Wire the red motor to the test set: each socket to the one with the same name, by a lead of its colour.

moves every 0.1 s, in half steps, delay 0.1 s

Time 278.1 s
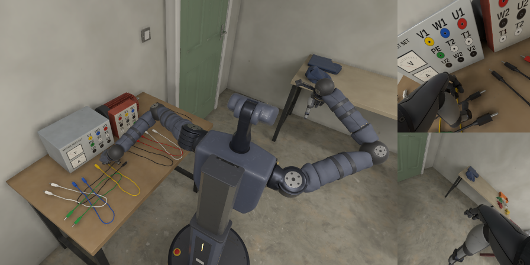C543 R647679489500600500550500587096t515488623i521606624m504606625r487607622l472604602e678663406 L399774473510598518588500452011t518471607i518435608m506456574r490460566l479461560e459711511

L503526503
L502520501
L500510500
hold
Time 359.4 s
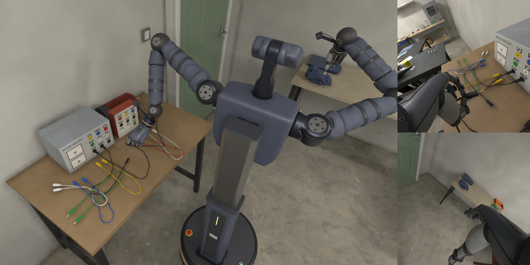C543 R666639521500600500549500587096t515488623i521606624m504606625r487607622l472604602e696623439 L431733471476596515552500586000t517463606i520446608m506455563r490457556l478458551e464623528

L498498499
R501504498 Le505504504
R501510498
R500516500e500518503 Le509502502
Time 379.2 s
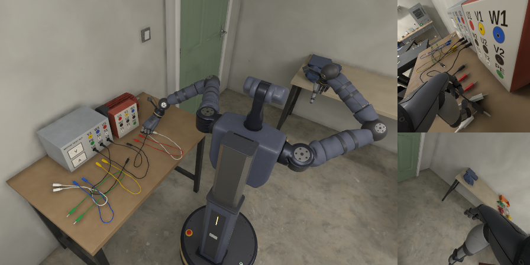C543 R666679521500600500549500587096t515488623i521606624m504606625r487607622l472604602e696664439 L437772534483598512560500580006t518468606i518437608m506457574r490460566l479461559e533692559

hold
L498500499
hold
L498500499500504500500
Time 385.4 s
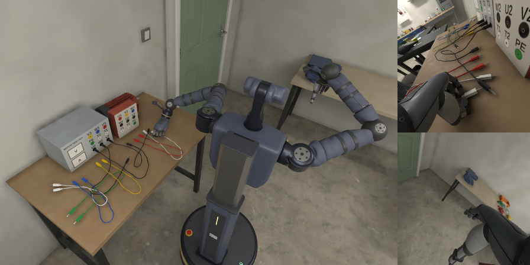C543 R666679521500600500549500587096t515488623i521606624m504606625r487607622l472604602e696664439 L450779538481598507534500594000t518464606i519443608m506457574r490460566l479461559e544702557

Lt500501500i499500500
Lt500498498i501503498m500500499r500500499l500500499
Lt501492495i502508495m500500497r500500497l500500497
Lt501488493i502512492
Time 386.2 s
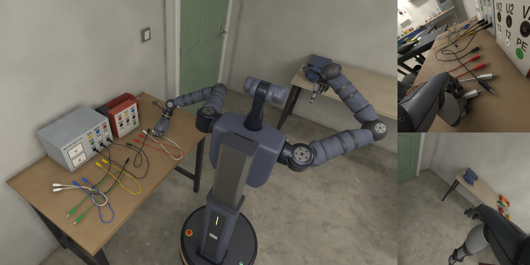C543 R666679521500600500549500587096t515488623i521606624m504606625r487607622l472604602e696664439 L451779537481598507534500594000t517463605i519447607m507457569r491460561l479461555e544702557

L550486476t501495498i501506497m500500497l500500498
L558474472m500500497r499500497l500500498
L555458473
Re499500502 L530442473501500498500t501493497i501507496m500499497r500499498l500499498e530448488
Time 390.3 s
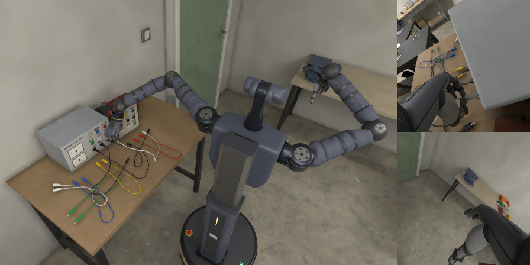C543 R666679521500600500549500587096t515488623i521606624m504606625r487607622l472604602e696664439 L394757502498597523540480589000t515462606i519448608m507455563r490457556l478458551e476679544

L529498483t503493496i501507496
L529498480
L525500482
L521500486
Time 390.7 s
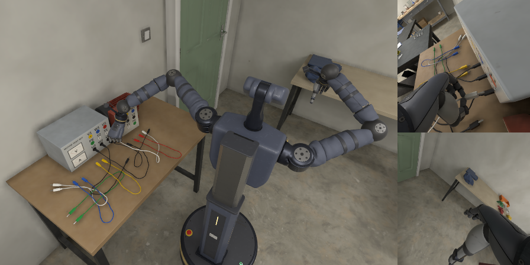C543 R666679521500600500549500587096t515488623i521606624m504606625r487607622l472604602e696664439 L400757498498597523540480589000t516463607i519448608m507455563r490457556l478458551e478677545

L516500490
L512500492
L507500495
hold
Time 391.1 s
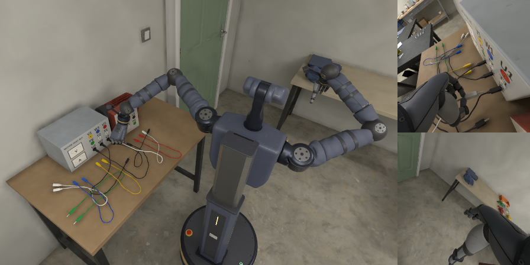C543 R666679521500600500549500587096t515488623i521606624m504606625r487607622l472604602e696664439 L403757496498597523540480589000t516463607i519448608m507455563r490457556l478458551e479676546

hold
L499500502
L489500507498500496500
L480500512496498492500
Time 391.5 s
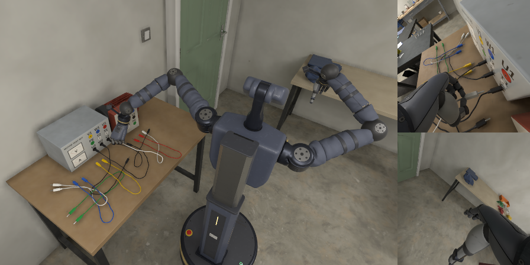C543 R666679521500600500549500587096t515488623i521606624m504606625r487607622l472604602e696664439 L403757496498597523540480590000t516463607i519448608m507455563r490457556l478458551e479676546

L471500517493496489500
L467498522493496489500
L467498522496496492500
L472498519498498496500t503490495i502508495
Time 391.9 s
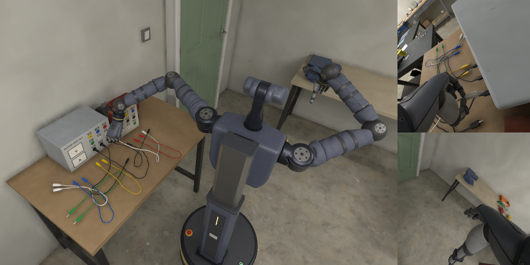C543 R666679522500600500549500587096t515488623i521606624m504606625r487607622l472604602e696664439 L396756501505598518536481591000t516463607i519448608m507455563r490457556l478458551e475682544

L480500512t502492496i501507496
L485500509
L492500504
hold
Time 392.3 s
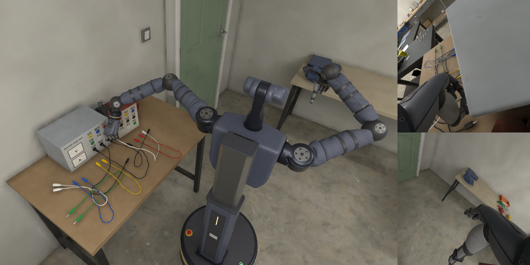C543 R666679521500600500549500587096t515488623i521606624m504606625r487607622l472604602e696664439 L393756503506598518535481592000t516463607i519448608m507455563r490457556l478458551e473683543

hold
Lt503491496
L497500503t503488494i502510494m500500501r500501501
L493498505t504483490i504515490
L491498508t505478486i505519485
L487500510t505476483i505521482
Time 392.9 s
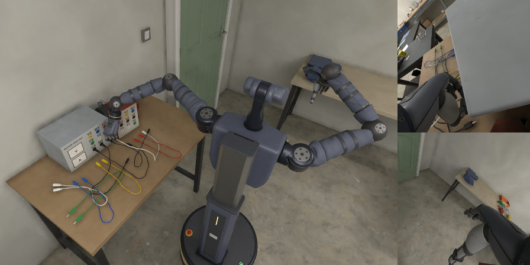C543 R666679521500600500549500587096t515488623i521606624m504606625r487607622l472604602e696664439 L393756503506598518535481592000t515462607i519448608m507455563r490457556l478458551e473684543

L486502512500500500500t506474480i506523480r500499499
L486500512500498500500t507472478i507525477m500500499
L486500514500496500500e492498494
L486500514
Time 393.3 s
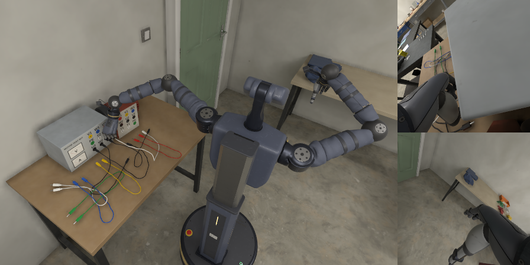C543 R666679521500600500549500587096t515488623i521606624m504606625r487607622l472604602e696664439 L391756504506598518534481592000t514461606i519447608m507455563r490457556l478458551e472684542

L483500515502498501500
hold
hold
hold
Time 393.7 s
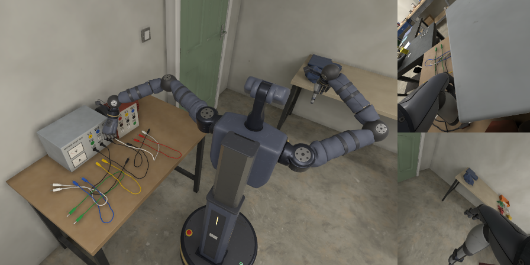C543 R666679521500600500549500587096t515488623i521606624m504606625r487607622l472604602e696663439 L390756505505598519531481593000t514460606i519447608m507455562r490457556l478458551e471684541

L490500510
L494500508m500500501
L499500502500506500500t506483487i504517486m500501504r500502502l500501501
L504502498t505498497i501501496r500504505l500501503
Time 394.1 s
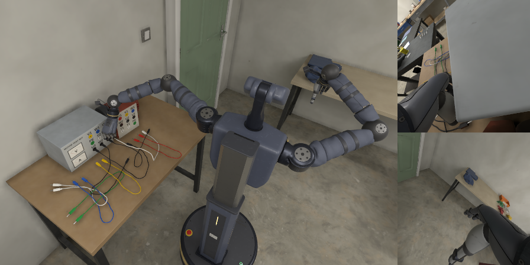C543 R666679521500600500549500587096t515488623i521606624m504606625r487607622l472604602e696663439 L390756505505598519532481593000t514460606i519447608m507455563r490457556l478458551e471684541

L504502498498504499500t504508501i499491499m499501509r500501506l500501505
L503500500t503509502i498490500r500501505l501501504
Lt502508501i498491501m500500506
Li499497501r500500502l500500502
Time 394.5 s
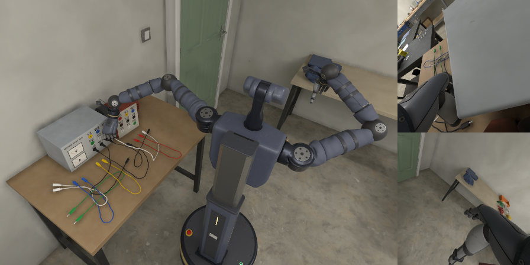C543 R666679521500600500549500587096t515488623i521606624m504606625r487607622l472604602e696663439 L391756505506598518534481592003t517466607i518440607m506457571r490459562l478460555e472683542

L501496498t500500499i500501500r500500502l500500502
L507482495m500500501r500500502
L514468486499498502500r500500502l500500502
L521466468498494506500
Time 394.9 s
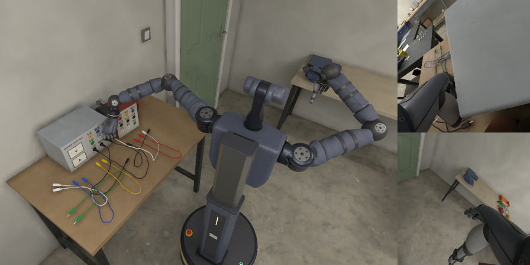C543 R666679521500600500549500587096t515488623i521606624m504606625r487607622l472604602e696663439 L391755504506598518534481592007t518469607i518437608m506456574r490460565l478460558e472683542

L519474448497486507500
L497484433492478509500l501501501
L476494424489474514500
L466500424487472516500
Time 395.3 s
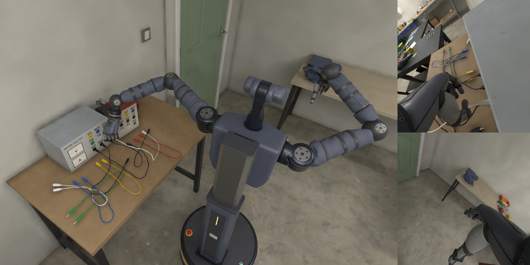C543 R666679521500600500549500587096t515488623i521606624m504606625r487607622l472604602e696663439 L393749492497599514524487596007t518469606i518438608m506457574r490460566l479461560e472684542

L465502426489472517500
L466510427489472517500
L469522434489474514500
L473536445492482509500
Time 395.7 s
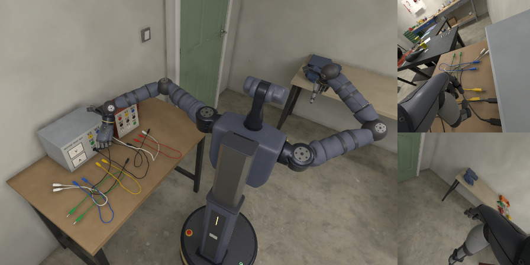C543 R666679521500600500549500587096t515488623i521606624m504606625r487607622l472604602e696663439 L385751476484599504504497600007t518469606i518438608m506457574r490460566l479461560e464690535

L477544456496490505500
L484540469497494503500
L492530481
hold
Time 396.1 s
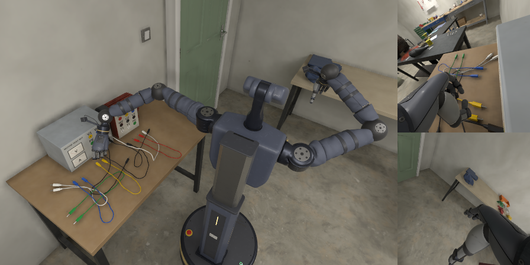C543 R666679521500600500549500587096t515488623i521606624m504606625r487607622l472604602e696663439 L380758468480598499497500600007t518469606i518438608m506457574r490460566l479461560e459692530

L501502498
hold
hold
B498500500
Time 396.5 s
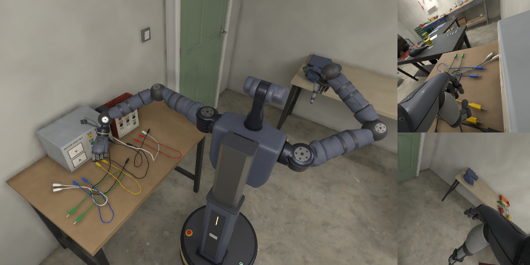C543 R666679521500600500549500587096t515488623i521606624m504606625r487607622l472604602e696663439 L380760467480598499497500600007t518469606i518438608m506457574r490460566l479461560e458692529

L500500500 B490500500
B476500500
B462500500
B450500500
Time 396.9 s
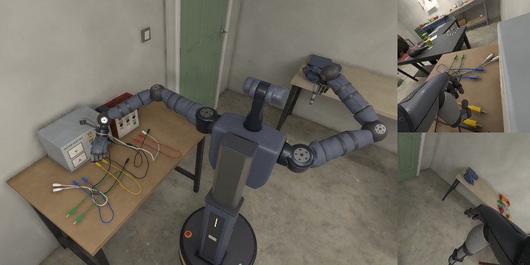C543 R663680517500600499549501587096t515488623i521606624m504606625r487607622l472604602e692663431 L377760462480598499497501600007t518469606i518438608m506457574r490460566l479461560e454692521

B443500501
B440500501
B442500500
B447500500
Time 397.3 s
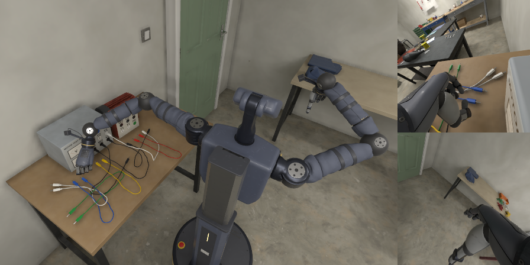C543 R650679494500600500549500587096t515488623i521606624m504606625r487607622l472604602e679663410 L365760440480598499497500600007t518469606i518438608m506457574r490460566l479461560e441692500

B457500500
B470500500
B485500500
hold
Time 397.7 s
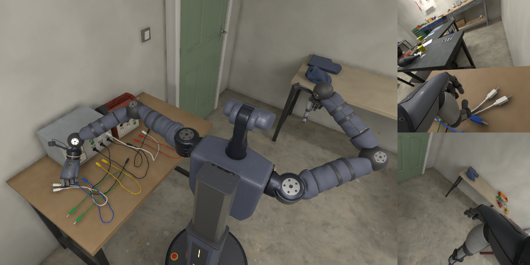C543 R642678480500600500549499587096t515488623i521606624m504606625r487607622l472604602e673663399 L357760425480598500497500600007t518469606i518438608m506457574r490460566l479461560e435692489

hold
hold
hold
hold
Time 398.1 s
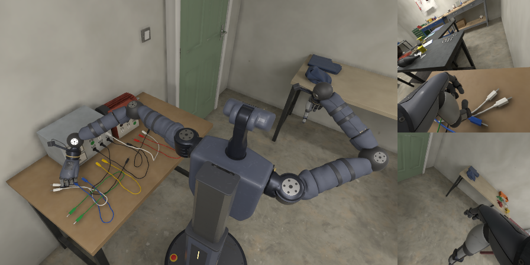C543 R643679481500600500549500587096t515488623i521606624m504606625r487607622l472604602e673663398 L357760426480598499497500600007t518469606i518438608m506457574r490460566l479461560e435692488

hold
hold
L496506502500506500500t500502500i500498500
L486516502500512500500t499510501i499490500
